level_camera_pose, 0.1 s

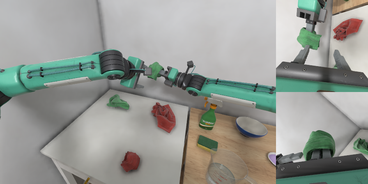R 80 253 600, -81 -8 58, 38 68 62, 4. L 26 254 521, 50 54 68, -32 84 -43, 70. Base. Head 12 32. Camera 1403, 0 53 85, 100 0 0
R520563400419492558538568562004 L506563380550554568468584457070 B500500500 E500500

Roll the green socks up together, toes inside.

R521564401419493559535574557005
